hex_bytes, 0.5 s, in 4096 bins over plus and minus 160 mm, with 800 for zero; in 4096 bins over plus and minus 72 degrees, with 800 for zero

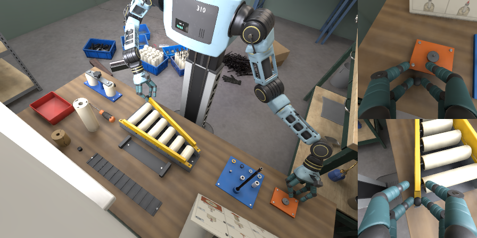R -111 716 678, 37 82 -43, -76 0 -65, 30, tips 19 -23 131, 19 23 131, -19 15 130, -19 -14 130. L 548 767 202, -19 82 -54, -95 0 33, 30, tips 19 23 131, 19 -23 131, -19 -15 130, -19 14 131. Base. Camera 1555, 6 80 60, 100 -7 0

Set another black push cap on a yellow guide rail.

800800800800800800C4B8008208008007EB80180094184E8006CB847800800800800800800BC4800800800800800800800800800800800800800800800
